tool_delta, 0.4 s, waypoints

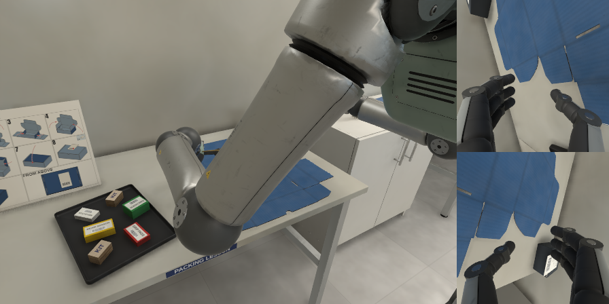R 217 460 1003, -65 66 38, -56 -75 35, 60, tips 0 -40 145, 23 38 147, 0 38 147, -23 38 147. L -105 487 804, -1 70 71, 1 71 -70, 60, tips 0 39 145, 23 -38 146, 0 -38 146, -23 -38 146. Base. Camera 577, 1 48 88, 100 -2 0

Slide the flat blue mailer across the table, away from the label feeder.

R487461497507495503501t500500500i500501500m500501500r500501500 L500500500500500500501t500500500i500499500m500499500r500499500 B500500500
